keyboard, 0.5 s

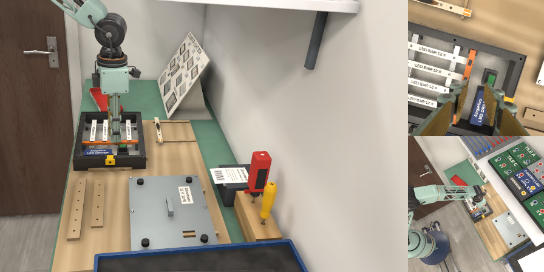R -235 639 1096, 1 100 0, 32 0 -95, 34. Base. Camera 739, 5 49 87, 100 -10 0

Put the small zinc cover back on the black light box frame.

> d53 s69 q21
